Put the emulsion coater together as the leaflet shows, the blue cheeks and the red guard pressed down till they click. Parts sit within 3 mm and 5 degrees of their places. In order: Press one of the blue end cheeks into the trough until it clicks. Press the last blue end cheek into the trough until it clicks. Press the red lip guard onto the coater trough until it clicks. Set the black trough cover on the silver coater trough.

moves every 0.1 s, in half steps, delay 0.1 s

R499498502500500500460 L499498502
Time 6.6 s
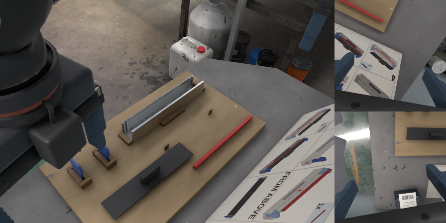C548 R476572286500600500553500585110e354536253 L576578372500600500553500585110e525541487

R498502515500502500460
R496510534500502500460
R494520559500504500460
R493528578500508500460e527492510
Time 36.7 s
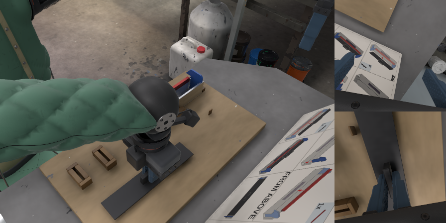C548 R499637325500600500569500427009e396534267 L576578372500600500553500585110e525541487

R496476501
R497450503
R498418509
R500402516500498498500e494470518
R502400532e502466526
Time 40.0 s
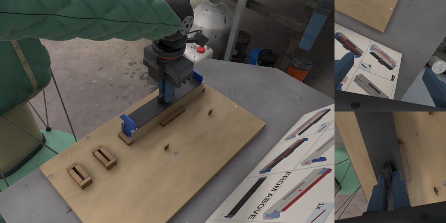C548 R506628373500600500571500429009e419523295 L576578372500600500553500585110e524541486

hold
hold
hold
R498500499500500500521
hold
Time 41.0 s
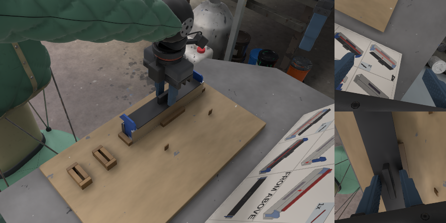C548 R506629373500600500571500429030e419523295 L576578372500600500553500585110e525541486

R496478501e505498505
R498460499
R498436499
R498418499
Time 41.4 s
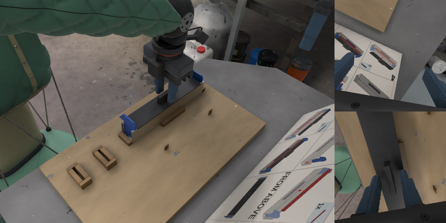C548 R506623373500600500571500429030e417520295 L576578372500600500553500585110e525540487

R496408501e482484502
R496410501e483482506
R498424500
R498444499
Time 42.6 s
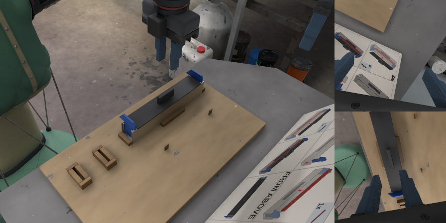C548 R506601373500600500571500429030e410514296 L576578372500600500553500585110e525541486

hold
hold
hold
hold
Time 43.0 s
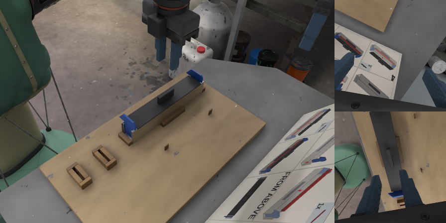C548 R506601373500600500571500429030e410514296 L576578372500600500553500585110e525541486

done
